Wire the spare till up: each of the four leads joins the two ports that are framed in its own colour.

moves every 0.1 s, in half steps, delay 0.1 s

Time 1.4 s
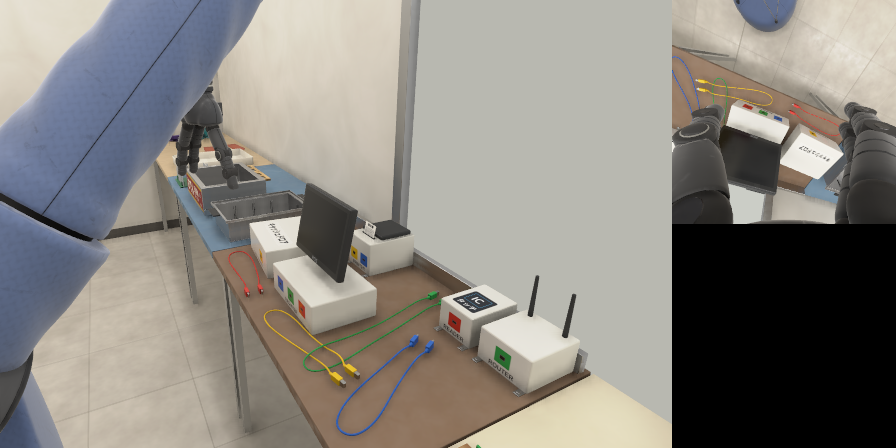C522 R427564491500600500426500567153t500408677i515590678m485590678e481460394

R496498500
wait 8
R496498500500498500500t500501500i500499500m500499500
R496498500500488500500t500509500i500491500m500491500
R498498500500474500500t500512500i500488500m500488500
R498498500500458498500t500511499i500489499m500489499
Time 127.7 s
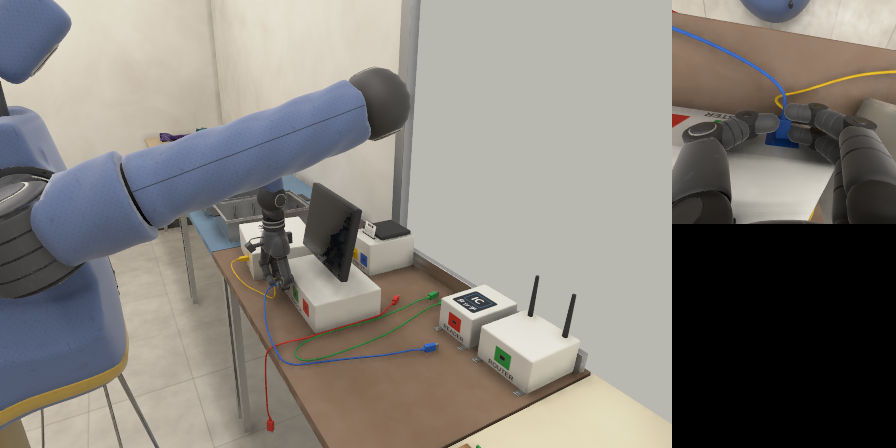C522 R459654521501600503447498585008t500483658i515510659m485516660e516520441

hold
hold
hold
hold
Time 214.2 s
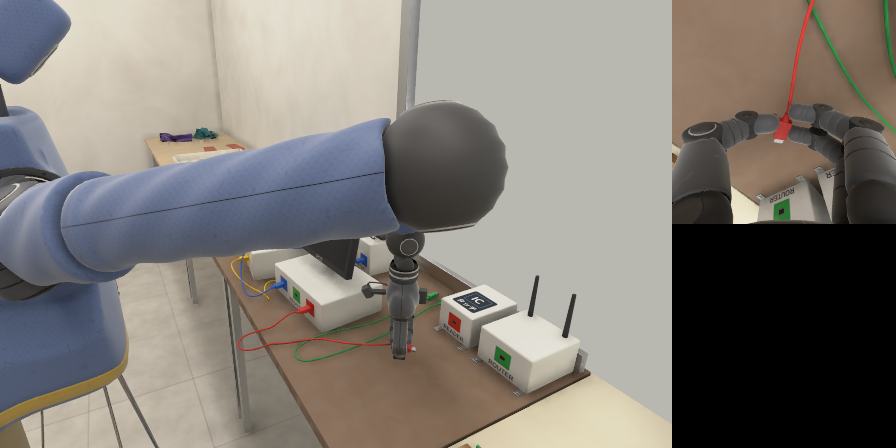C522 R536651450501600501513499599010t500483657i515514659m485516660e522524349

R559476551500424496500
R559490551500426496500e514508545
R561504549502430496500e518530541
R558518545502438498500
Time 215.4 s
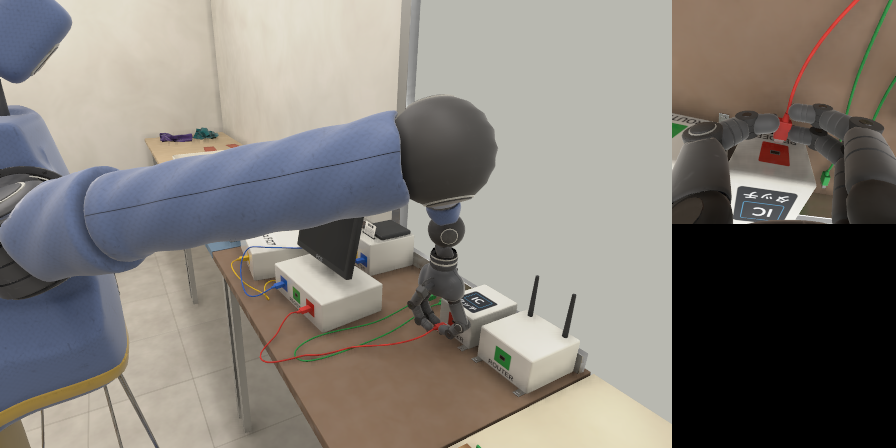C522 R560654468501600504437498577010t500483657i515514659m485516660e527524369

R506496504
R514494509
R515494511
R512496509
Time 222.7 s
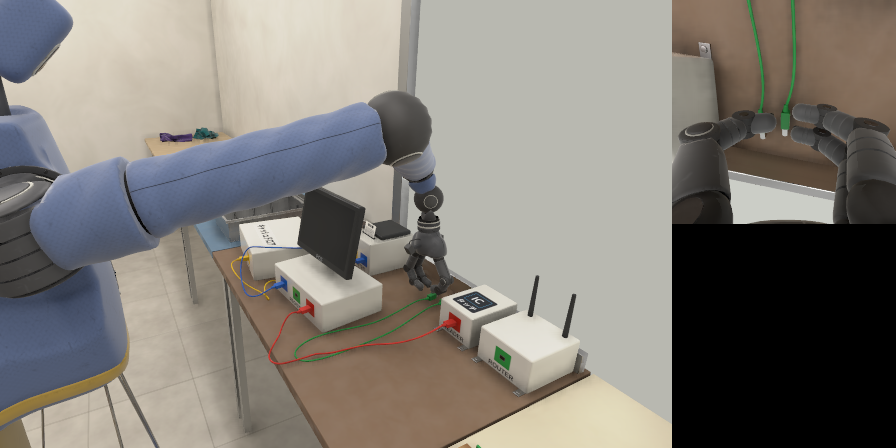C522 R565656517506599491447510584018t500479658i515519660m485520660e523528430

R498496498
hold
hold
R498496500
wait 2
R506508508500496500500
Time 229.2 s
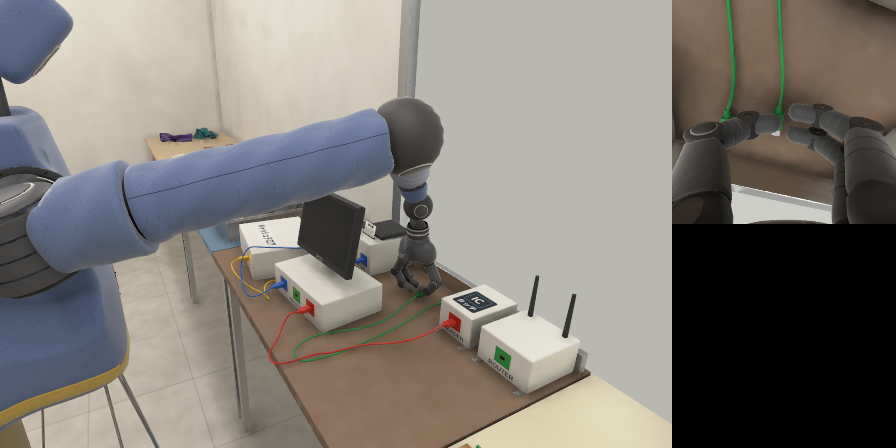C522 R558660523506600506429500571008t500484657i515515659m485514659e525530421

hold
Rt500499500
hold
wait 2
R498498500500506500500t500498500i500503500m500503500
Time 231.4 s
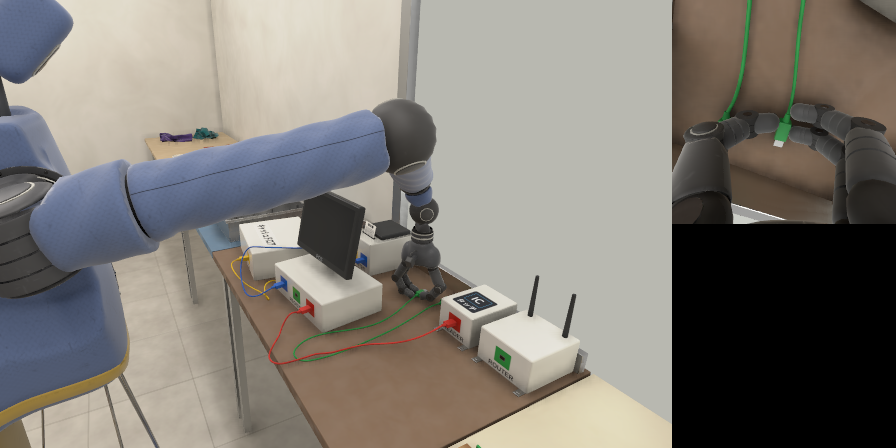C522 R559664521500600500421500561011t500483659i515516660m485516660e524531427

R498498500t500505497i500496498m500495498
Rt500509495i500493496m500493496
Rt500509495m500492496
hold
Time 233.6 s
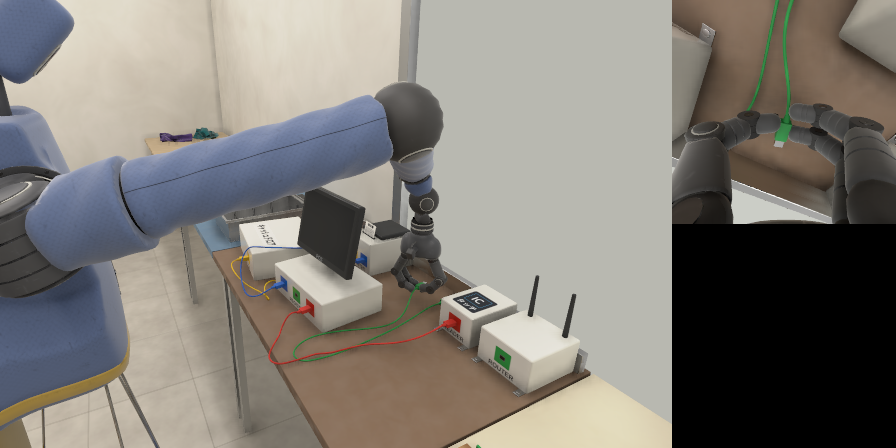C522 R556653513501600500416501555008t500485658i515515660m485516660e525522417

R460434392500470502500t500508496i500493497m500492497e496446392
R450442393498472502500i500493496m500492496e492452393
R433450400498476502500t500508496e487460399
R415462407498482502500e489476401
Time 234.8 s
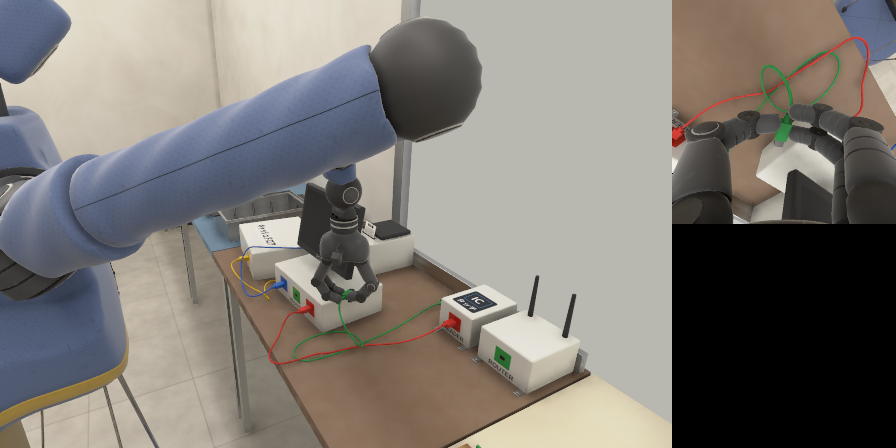C522 R505633468502600501405501531008t500485658i515514660m485516660e521506370

R377510548500528504500e505502594
R387514554500530502500e504506606
R402518567500530502500e502512614
R418522576500530502500e500516612
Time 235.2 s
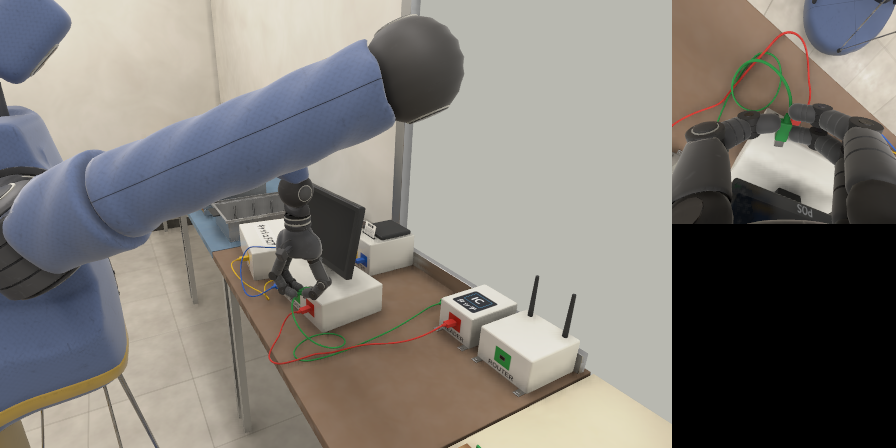C522 R477635477501600500414501551008t500485658i515514660m485516660e521504391

R434530577502528502500e496526606
R448536571504524502500e497534590
R465548550506518500500
R482558529508510500500
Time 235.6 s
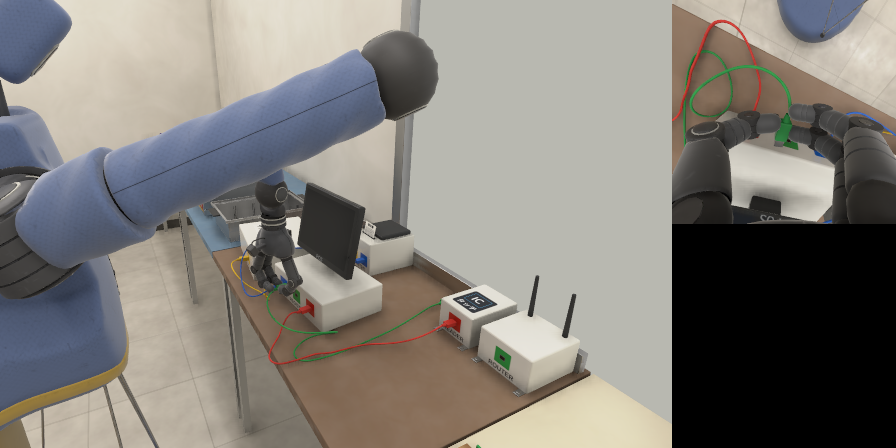C522 R462642493501600500426501567008t500485658i515514660m485516660e520508416

R497556516508504500500
R505544510504502500500
R506524504
Rt500507496i500494497
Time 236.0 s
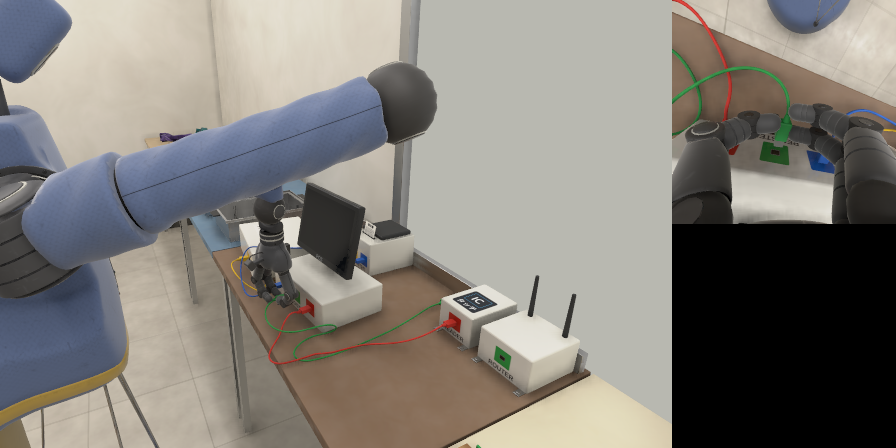C522 R461653497500600504429498571008t500485658i515514660m485516660e522518421

Rt500506497i500495498m500494497
hold
hold
hold
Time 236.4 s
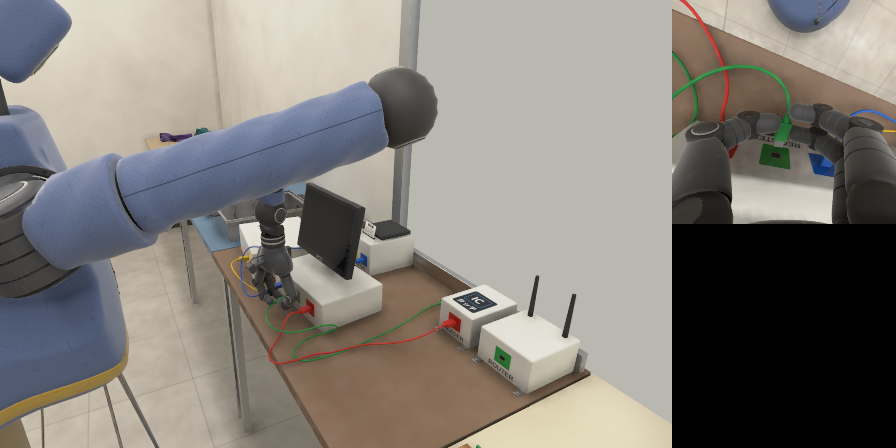C522 R462655498501600504429498571008t500485658i515515660m485516660e523519421

hold
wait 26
R504496506500502500500
R509496513
R509496513
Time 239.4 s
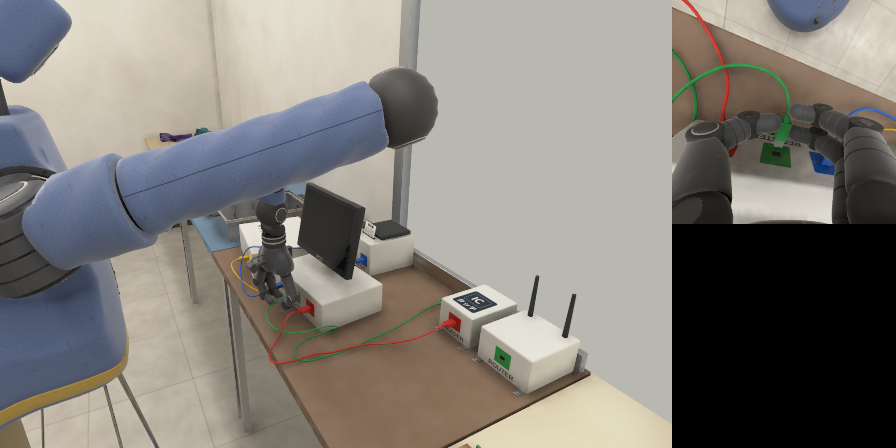C522 R462654498501600504430498571008t500485658i515515660m485516660e523519421

R507496510e496494502
R506498506500500498500e498496500
R506498504
R504498504
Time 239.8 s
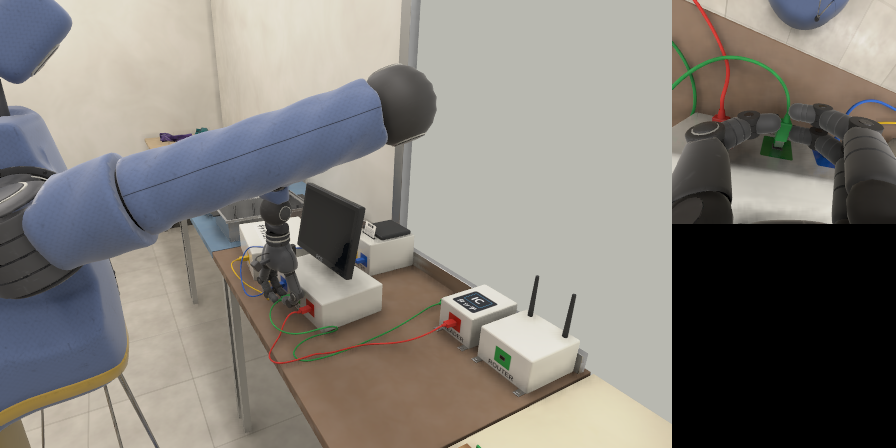C522 R464654500501600504430498571008t500485658i515515660m485516660e522518422

R504498504
R502498504
R502498504
Rm500493497
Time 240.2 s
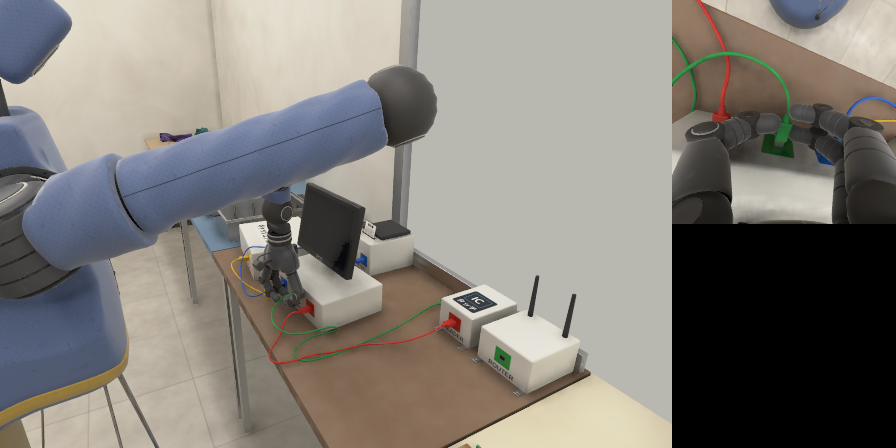C522 R465654501501600504430498571008t500485658i515515660m485516660e522519421

Rt500507497i500494497
Rt500508496i500493496m500492496
Rm500491496
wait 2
R502498504500508500500t500514492i500488493m500486493
R502496504500514500500t500522485i500481488m500480488
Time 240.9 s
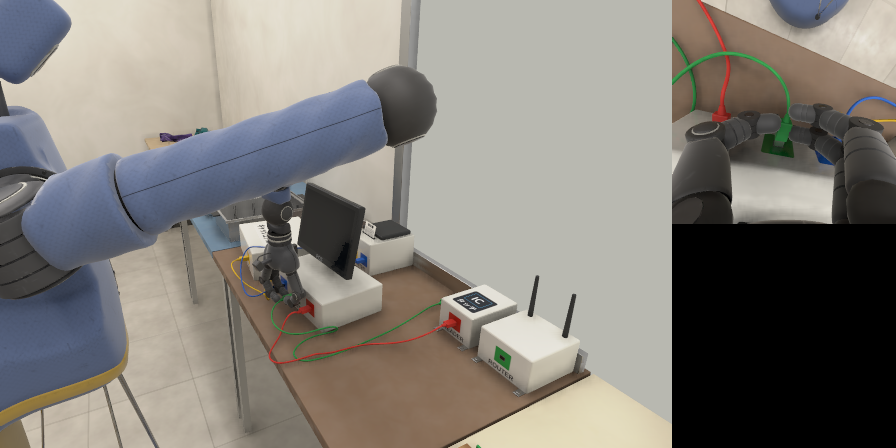C522 R465654501501600504430498572008t500485658i515515660m485516660e522519421

R504496504t500524483i500479487m500478486
R508498506
R512498509m500477487
R513496511
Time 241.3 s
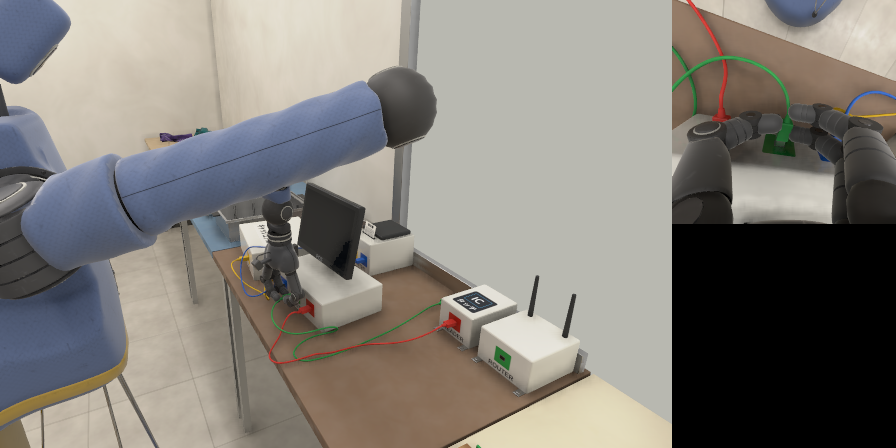C522 R465654501501600504434498575006t500487657i515514659m485516660e523519421

R513496511
R513496511
R515496511
R517496513
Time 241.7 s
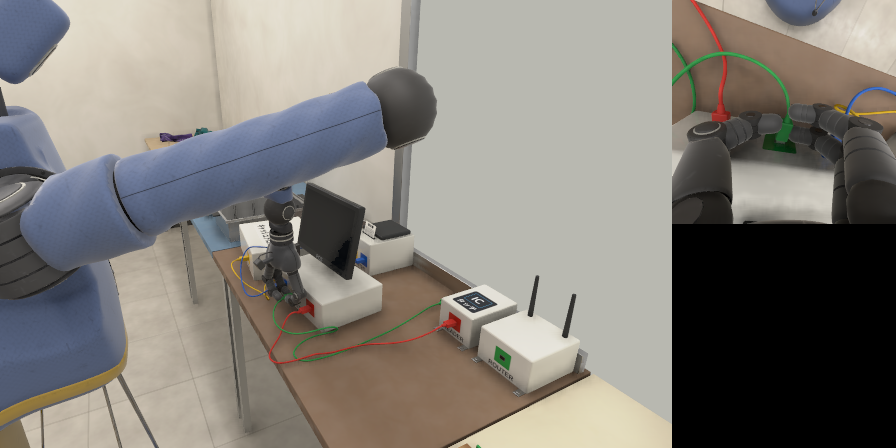C522 R467654502501600504434498575006t500487657i515514659m485516660e523519421

hold
R514496509498502500500
hold
R510496509
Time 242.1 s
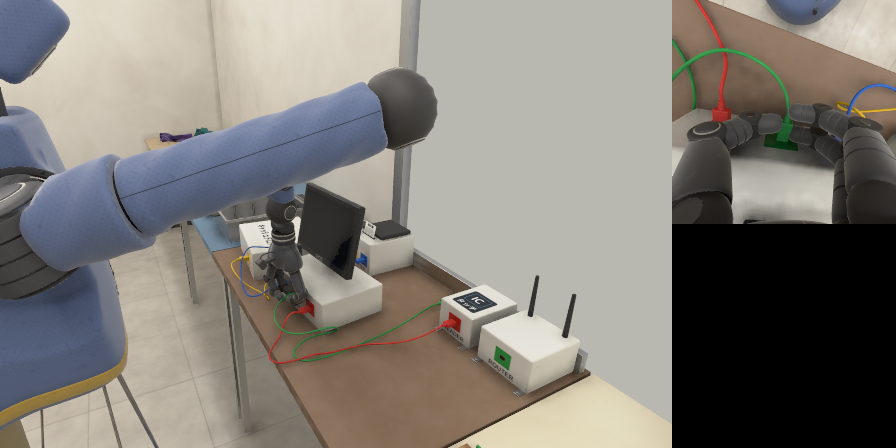C522 R468654502501600504434498575006t500487658i515514659m485516660e523520421

hold
hold
R502496504
R496496500
R494496498
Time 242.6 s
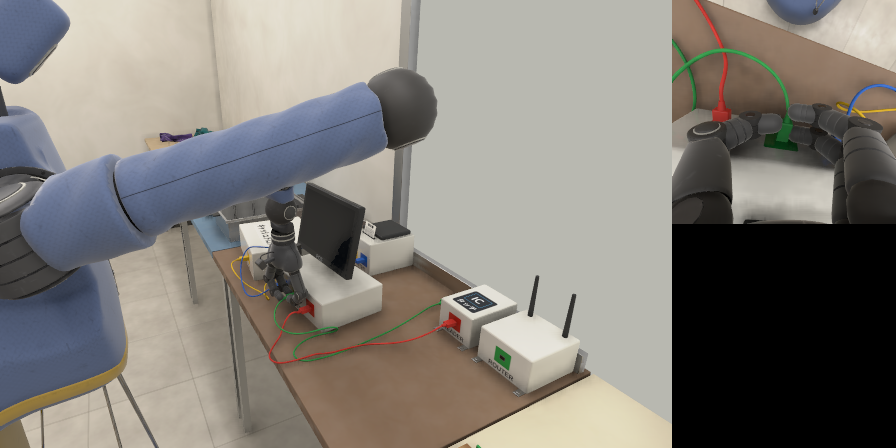C522 R468654502501600504434498575006t500487658i515514659m485516660e523520421

R492496498
hold
hold
hold
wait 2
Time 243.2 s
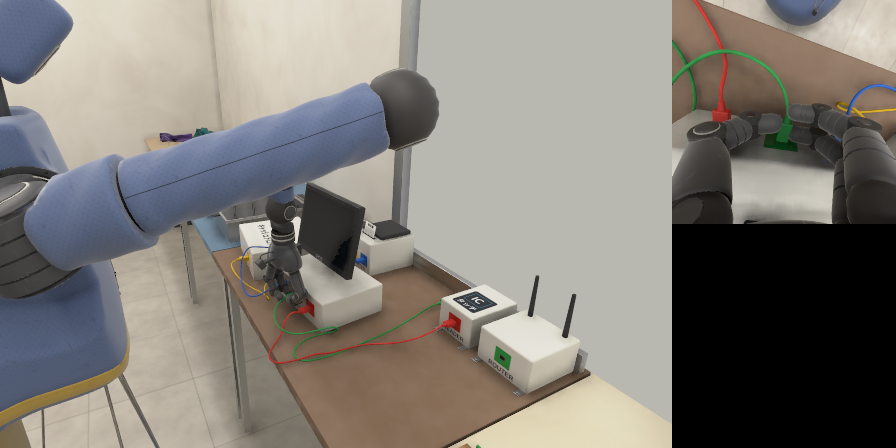C522 R467654502501600504434498576006t500487658i515513659m485516660e523520421

Rt500521485i500483490m500479489
Rt500509493i500492495m500489494
Rt500496499i500504500m500501499
Rt500491501i500508501m500506500
Rt500491501i500509501m500507500
Rt500493501
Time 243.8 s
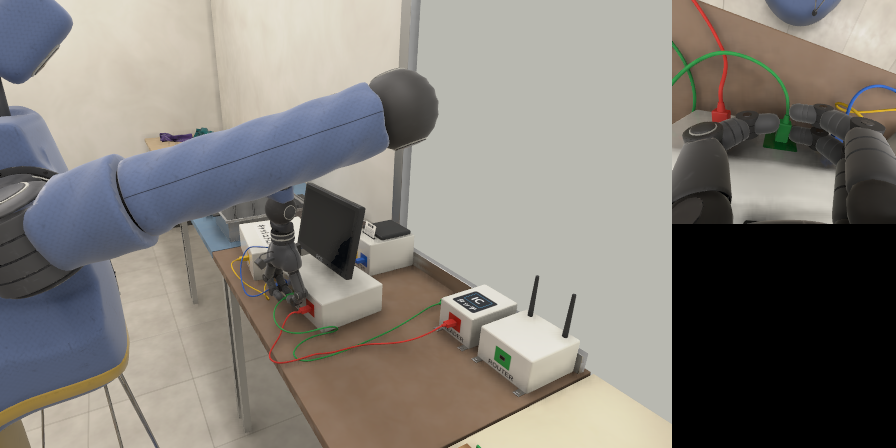C522 R467654502501600504435498576013t500482658i515517659m485518660e523520421

Rt500498500i500502500m500502500
hold
Rm500499500
hold
hold
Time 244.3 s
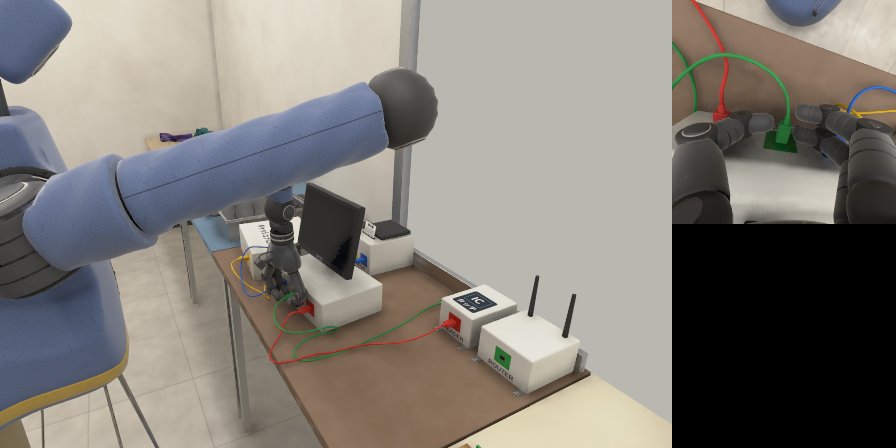C522 R467654502501600503435498576024t500476658i515522660m485522660e523519421

hold
R496488500e498490496
R496478500
R494468502
R490466507
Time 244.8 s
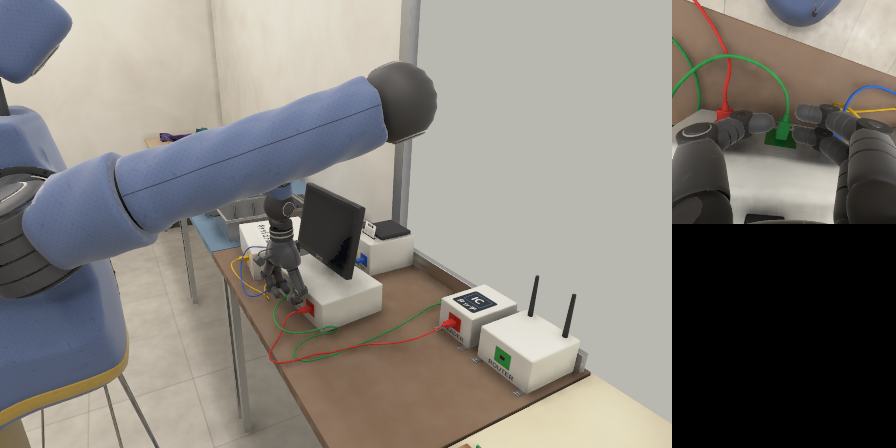C522 R467651501501600503435498576023t500477658i515522660m485522660e522517421

R478472529500498500500
R465484552498496500500e481490557
R458494566498496500500e476494573
R458498568498496500500
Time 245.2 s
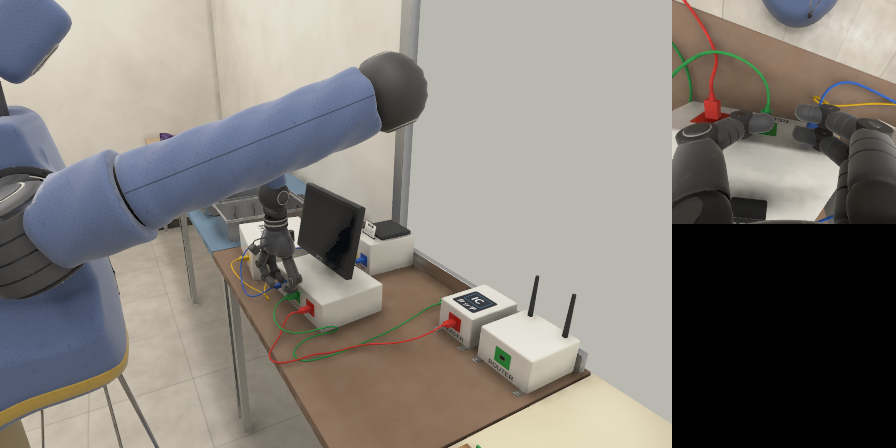C522 R462647509501600503433499574023t500477658i515522660m485522660e519514427

R469504546500496500500
R485510523
R494516506
R498516502
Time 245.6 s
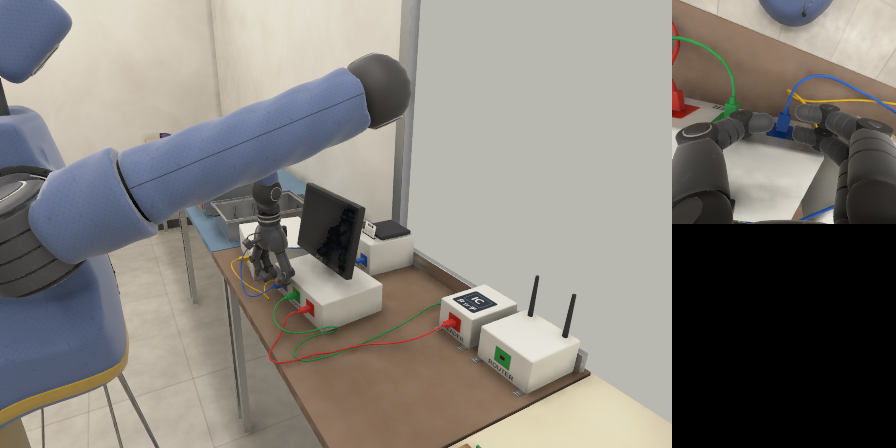C522 R457649517501600502432499573023t500477658i515522660m485522660e516515438

R498510502
hold
hold
hold
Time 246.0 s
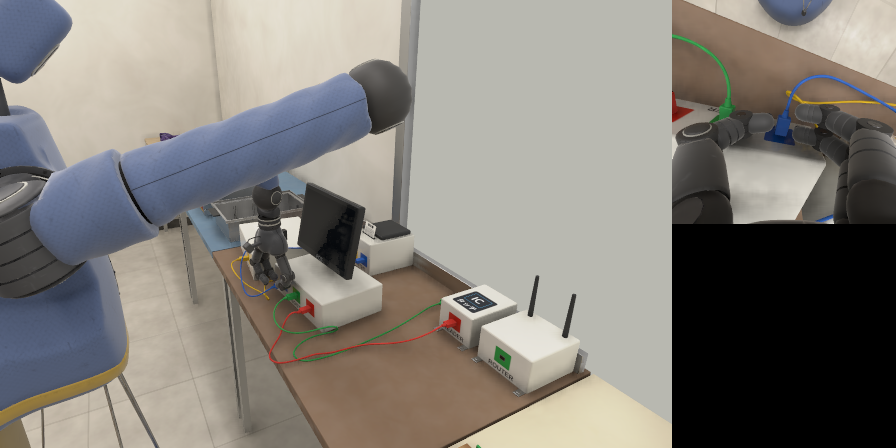C522 R457651517501600503432499573023t500477658i515522660m485522660e516517439

hold
R500504500
R500512502
R500514502
R500512502
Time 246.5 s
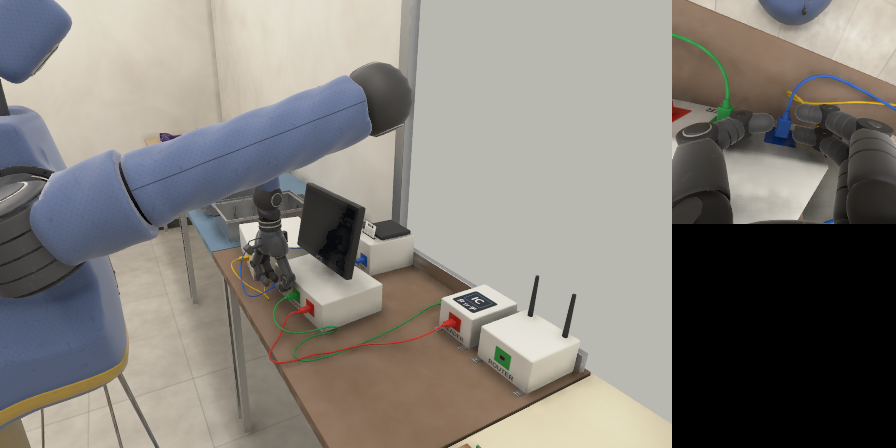C522 R457653517501600503432499573023t500477658i515522660m485522660e516518440

R498508500
hold
hold
hold
Rt500505500i500495500m500495500
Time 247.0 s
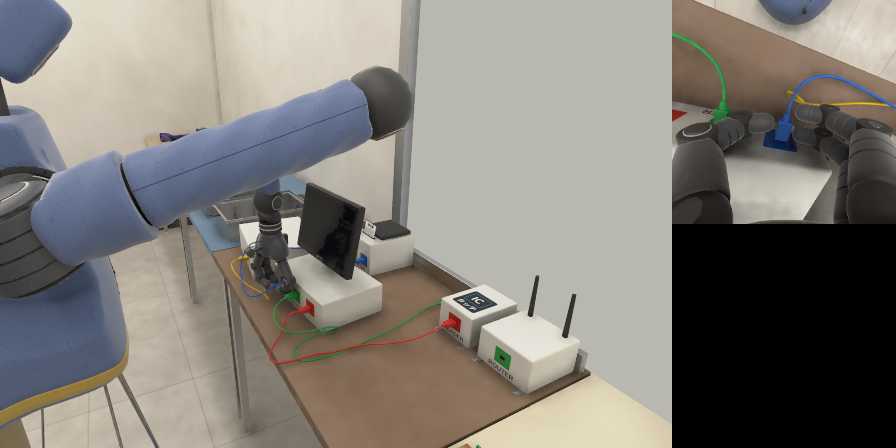C522 R457654517501600503432499573023t500477658i515522660m485522660e517519440

hold
Ri500495500m500495500
Rt500503500i500495500m500501500
Rt500503500i500495500m500501500
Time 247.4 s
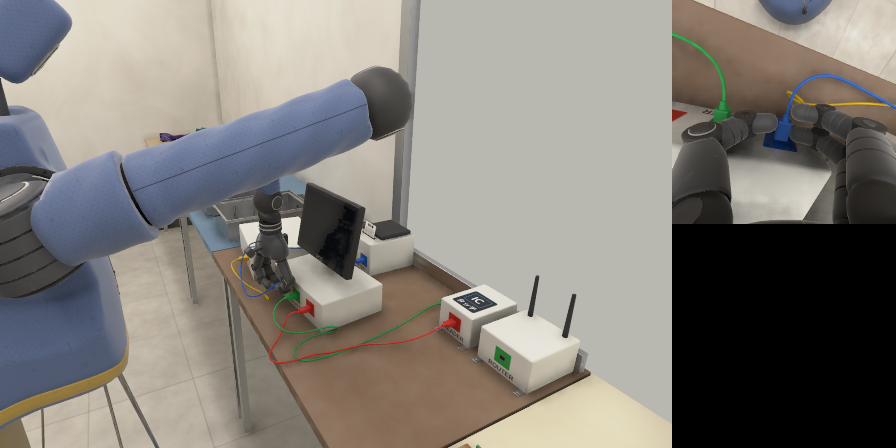C522 R457654518501600503432499573014t500481658i515517660m485518660e517519440

Rt500498500i500495500
Ri500495500
Rt500505497i500496497m500495498
Rt500516492i500489493m500487494
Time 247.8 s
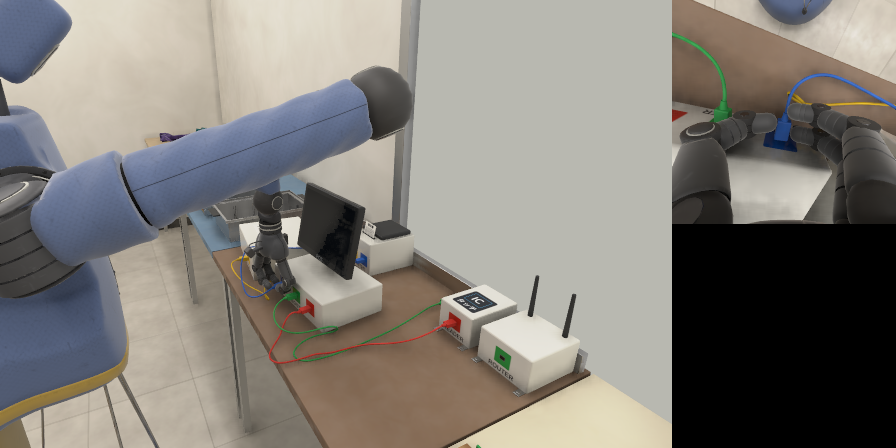C522 R457654517501600503432499573013t500480658i515513661m485519660e517519440

Rt500523486i500483489m500482490
Rm500483491
Rt500521487i500483490
Rm500482491
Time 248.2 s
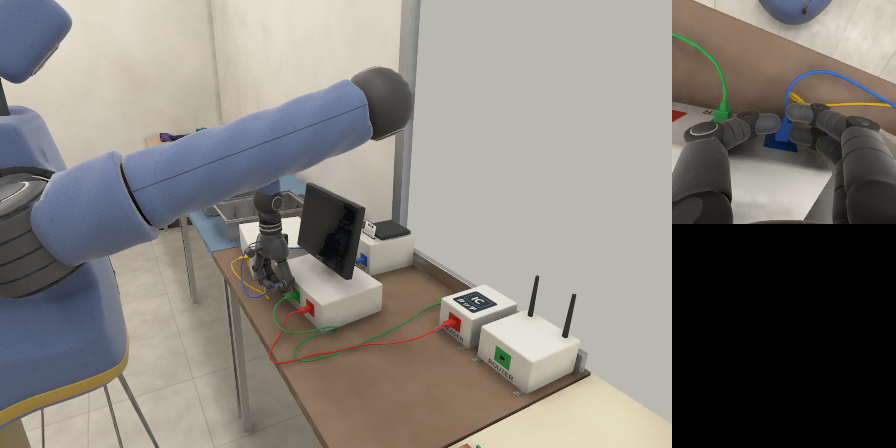C522 R457654517501600503432498573008t500484657i515512659m485516659e517520440

Rt500523485i500481489m500480489
Rt500524484i500480488m500479488
R500496502
R502496504
R506496506
R509496511
R511496511
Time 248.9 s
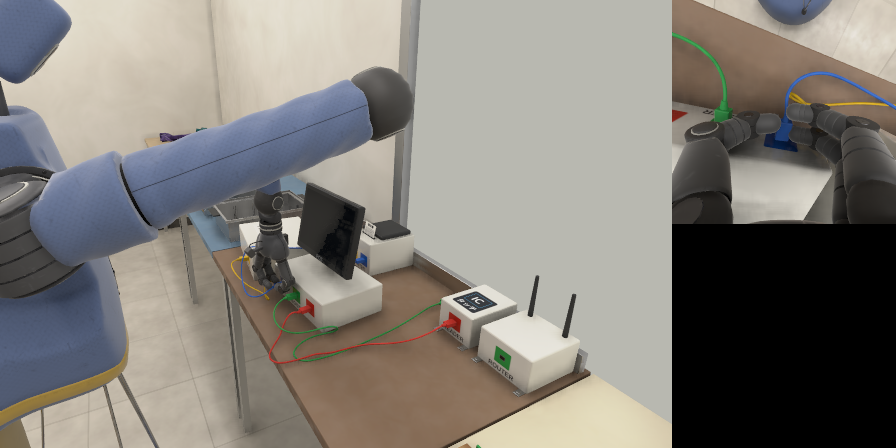C522 R457654517500600503432498573007t500485658i515512659m485517660e517520439

hold
hold
hold
hold
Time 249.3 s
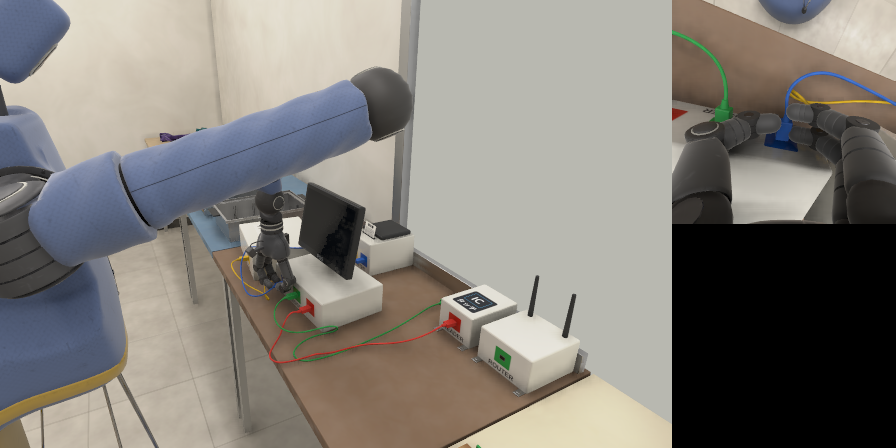C522 R458654518501600503432498573007t500485658i515512659m485517660e517520439

hold
hold
hold
hold
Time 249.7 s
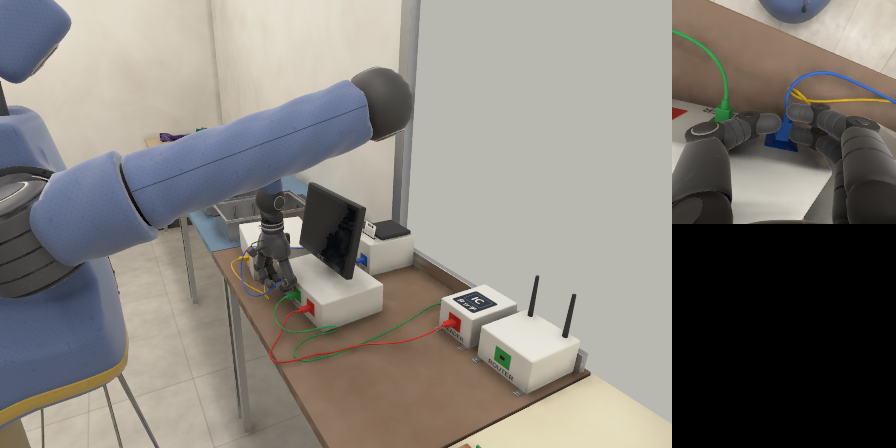C522 R458654518501600503432498573007t500485658i515512660m485517660e517520439

R500496502
R498496500
R494496498e496494504
R492496496
hold
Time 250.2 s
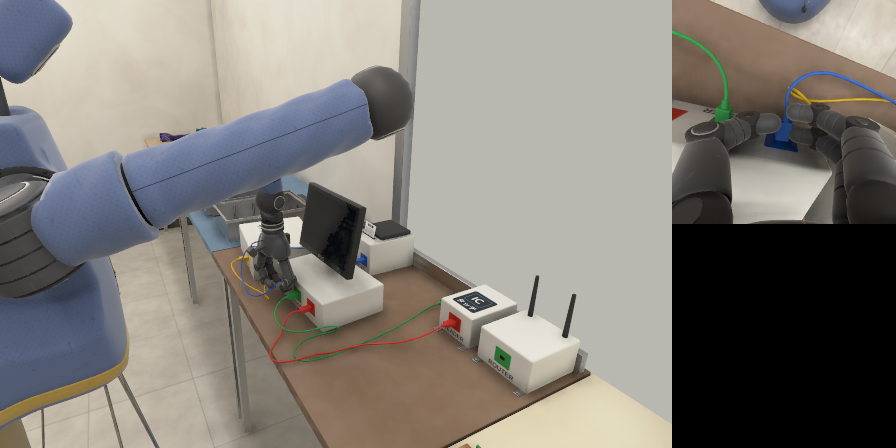C522 R458654518501600503432498573007t500485658i515512659m485517660e517519440

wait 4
Rt500522485i500482489m500480489
Rt500511492i500492494m500489494
Rt500497499i500505499m500501499
Rt500492501i500509500m500505500
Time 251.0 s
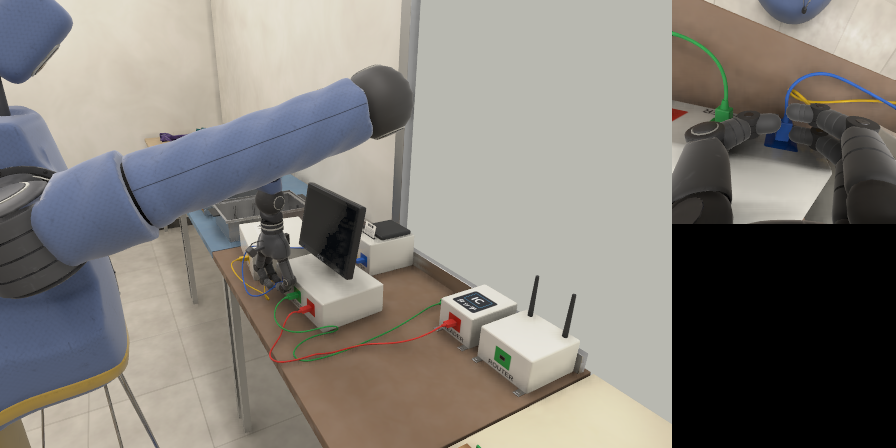C522 R458654518501600503432498573007t500485658i515512660m485517660e517519440

Rt500492501i500510501m500505500
R496498500t500494501i500507501m500504500
Rt500498500i500502500m500501500
hold
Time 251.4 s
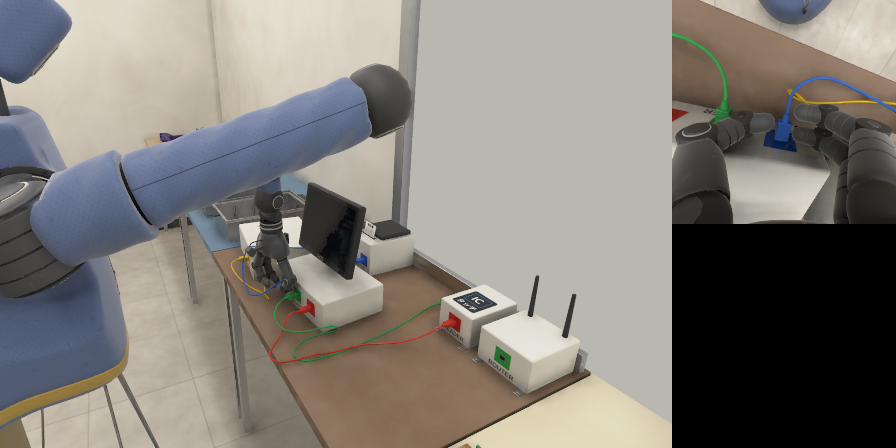C522 R458654518501600503432499573023t500476659i515522660m485522660e516519440

Rt500501500i500499500
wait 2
R496482498t500502500i500499500m500499500
R494462496498498500500t500507497i500495498m500494498
R499444484498494500500t500503498i500498499m500498499
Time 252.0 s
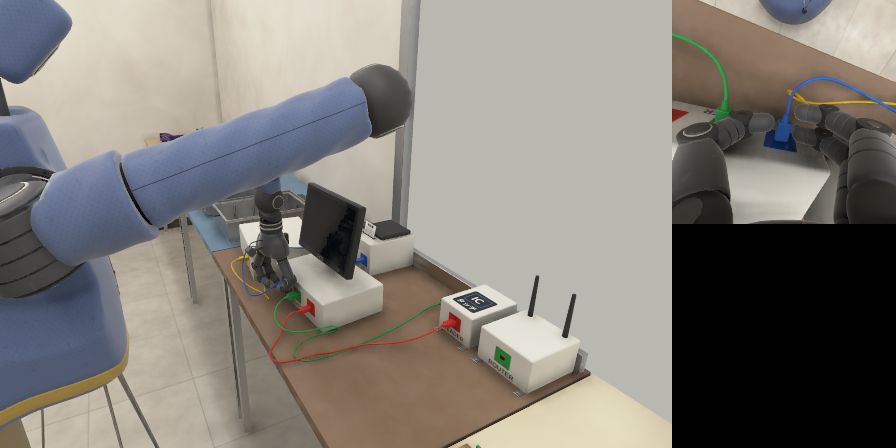C522 R458654518501600503432499573022t500477659i515521660m485522660e516518440

R508438470498490500500t500508496i500493497m500493497
R525440445496486502500t500498502i500501501m500501501e508454428
R540450424496482502500i500502502m500502502e513458407
R553466409498478500500e520474387
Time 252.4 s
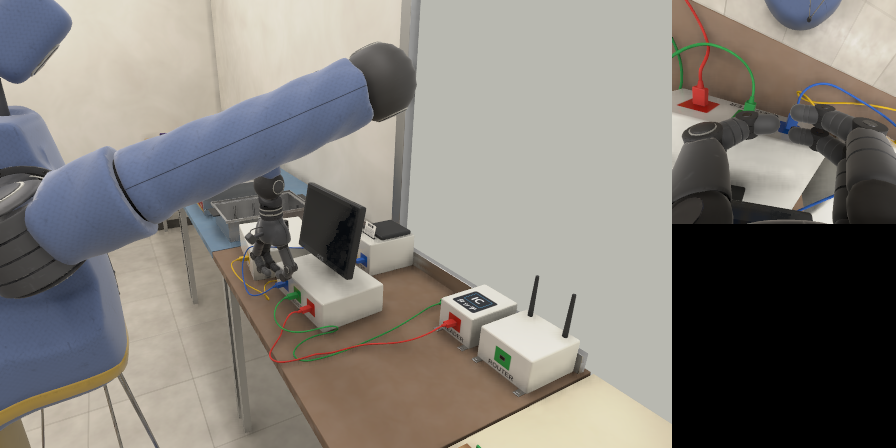C522 R459643513501600502428499569011t500484655i515516658m485517658e517509430

R561478401498476500500t500498501e523488375
R567484399498476500500e519494369
R571486402498476500500e515498367
R581486412498476500500e509502372
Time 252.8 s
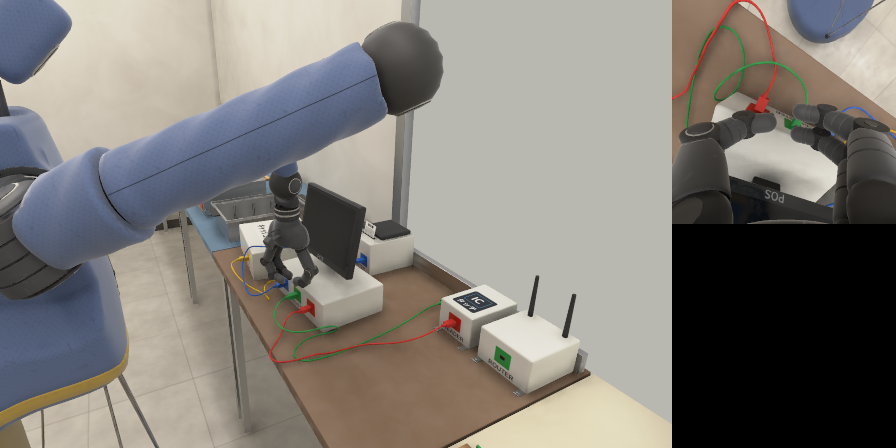C522 R473636490500600501416500555018t500479659i515519660m485519660e521504404

R592488423498476498500e504506380
R605492440498476498500e499510398
R613494454498478498500e496510418
R618496474498482500500e497510444
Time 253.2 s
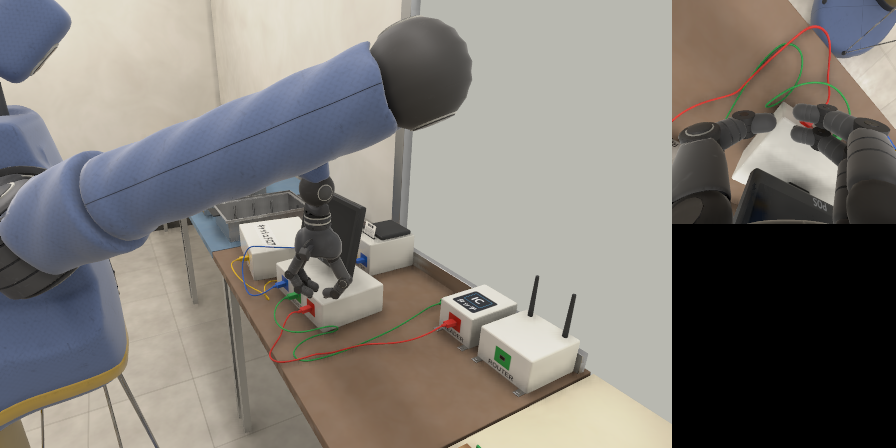C522 R493634473500600501408500539018t500479659i515519660m485519660e522505378

R620496494498488498500
R619498518
R616500540498502496500e510514533
R609502558498510496500e511510559
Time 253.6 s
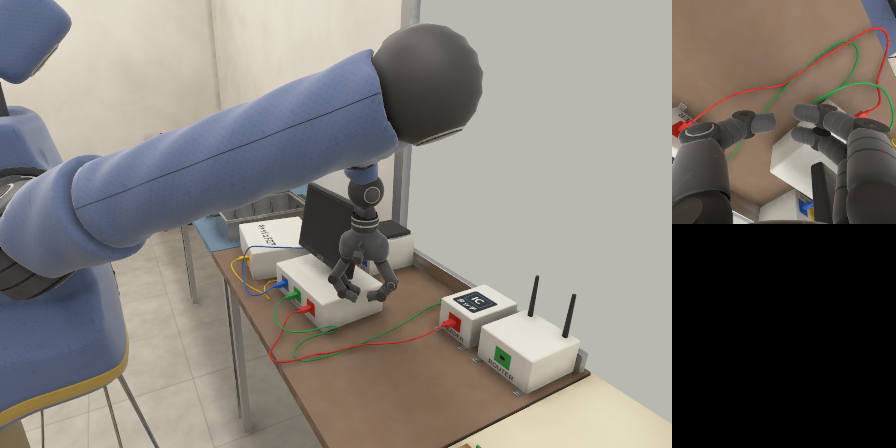C522 R519634471499600500405499530018t500479659i515519660m485519660e522507370

R600504569500514496500e510512573
R596510579500520494500e509516587
R592518581498524492500e511526599
R586526587497528488500e508530615
